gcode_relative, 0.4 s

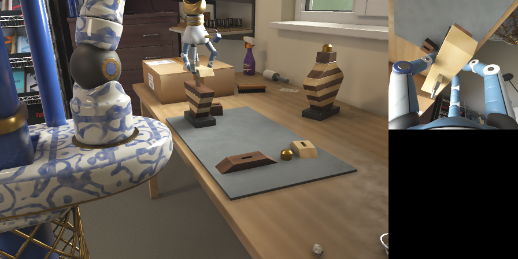R 405 293 215, 4 10 -99, -100 1 -4, 45, tips 0 -44 146, 17 16 143, -17 16 143. Base. Camera 28 -791 431, 29 89 -36, 94 -33 -4

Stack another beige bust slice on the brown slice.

G91 G1 X-0.3 Y-0.8 Z-40.8 A1.9 B0.0 C-0.1 S29.7
